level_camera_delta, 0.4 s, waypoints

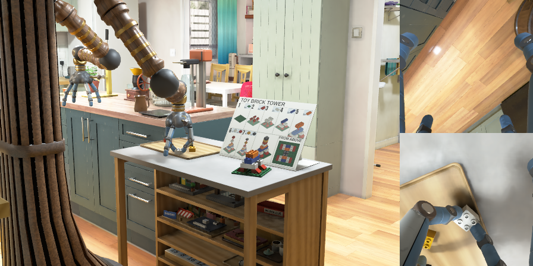R -100 494 2181, 0 100 0, -90 0 43, 25, tips 0 -23 178, 126 0 172, 0 22 178, -127 0 171. L -685 342 2753, 0 100 0, 64 0 -77, 195, tips 0 110 179, 110 0 179, 0 -110 179, -110 0 179. Base. Camera 529, 0 19 98, 100 0 0

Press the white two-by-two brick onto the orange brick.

R516422485500500500485t500517490i490500505m500475485r509500505 L500500500 B500500500
